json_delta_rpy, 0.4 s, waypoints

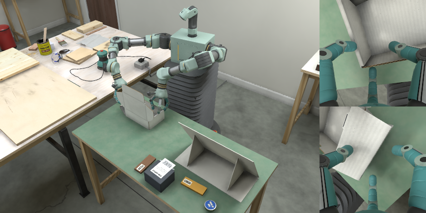R 538 -244 73, 23 53 -81, -14 -81 -57, 81, tips 0 -49 147, 42 24 146, -42 24 146. L 529 19 74, 37 3 -93, 3 -100 -2, 67, tips 0 42 144, 36 -21 143, -36 -21 144. Base. Camera 1721 837 1236, -65 -44 -62, -53 85 -4

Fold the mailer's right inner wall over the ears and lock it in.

{"right": {"position": {"x": 8.8, "y": 21.5, "z": -4.0}, "rotation": {"roll": 3.0, "pitch": -1.6, "yaw": -0.5}, "thumb": {"thumb_x": 0.0, "thumb_y": 2.0, "thumb_z": 0.0}, "index": {"index_x": -1.4, "index_y": -0.4, "index_z": 0.0}, "middle": {"middle_x": 1.4, "middle_y": -0.9, "middle_z": 0.0}}, "left": {"position": {"x": -3.0, "y": 0.0, "z": -18.6}, "rotation": {"roll": -1.1, "pitch": 3.2, "yaw": -0.5}, "grip": 0.37, "thumb": {"thumb_x": 0.0, "thumb_y": 0.5, "thumb_z": 0.4}, "index": {"index_x": -15.6, "index_y": 8.8, "index_z": -0.6}, "middle": {"middle_x": -0.3, "middle_y": -0.2, "middle_z": 0.3}}, "base": {"forward": 0.0, "left": -0.1, "turn_left": 0.0}}
